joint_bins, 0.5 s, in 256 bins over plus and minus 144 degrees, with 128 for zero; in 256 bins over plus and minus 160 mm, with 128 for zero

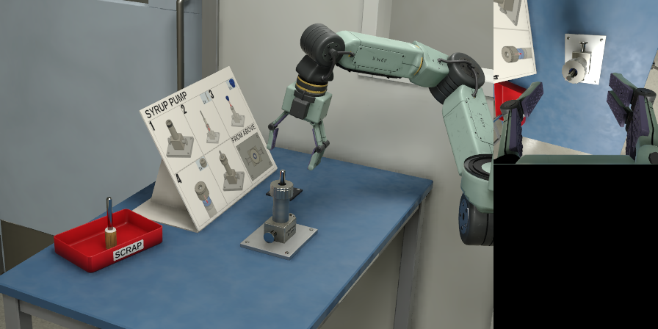R joints 64 117 -61 110 -64 98 144, 648 10 213, 22 0 -98, -98 -5 -22, 90. Torso joints 565. Camera -19 1483 852, 43 -82 -38, -88 -47 2

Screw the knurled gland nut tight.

136 124 139 142 123 126 123 191 127
